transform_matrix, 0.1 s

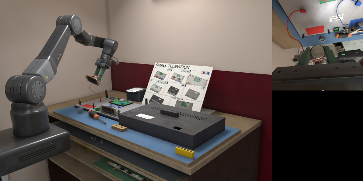R 602 251 200, -52 6 -85, -11 -99 0, 42. Base. Camera -351 -1060 482, 68 69 -23, 71 -71 -4
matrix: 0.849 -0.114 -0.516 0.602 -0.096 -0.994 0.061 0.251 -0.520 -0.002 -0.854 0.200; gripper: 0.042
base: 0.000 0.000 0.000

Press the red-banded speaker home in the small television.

matrix: 0.778 -0.057 -0.626 0.570 -0.089 -0.996 -0.021 0.262 -0.622 0.072 -0.780 0.143; gripper: 0.032
